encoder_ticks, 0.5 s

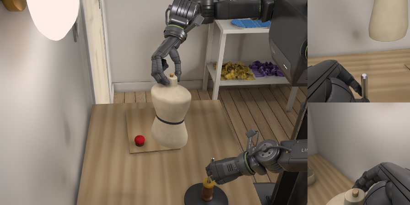R joints 88 -1 -69 76 71 -61 64, 520 227 427, -23 53 -82, 91 41 0, 22, tips 13 21 104, 20 54 105, 5 57 105, -9 36 47, -18 35 43. L joints 76 95 -117 127 2 -17 122, 396 309 157, 19 -56 -81, -96 -29 -2, 2, tips 13 -28 105, 14 -47 106, 6 -38 53, -8 -36 47, -18 -35 42. Torso joints 792. Base. Camera 594 969 880, -3 -81 -58, -100 4 0
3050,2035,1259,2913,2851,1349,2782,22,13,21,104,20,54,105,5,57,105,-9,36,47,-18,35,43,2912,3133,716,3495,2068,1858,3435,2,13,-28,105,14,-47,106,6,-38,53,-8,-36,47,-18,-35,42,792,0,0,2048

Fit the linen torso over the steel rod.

3136,2013,1165,2954,2936,1410,2831,7,14,34,101,19,47,103,5,52,103,-9,36,47,-18,34,44,2628,3237,1080,3475,2632,1955,2935,17,13,-15,105,13,-62,106,6,-36,57,-8,-34,51,-18,-34,46,790,0,0,2048
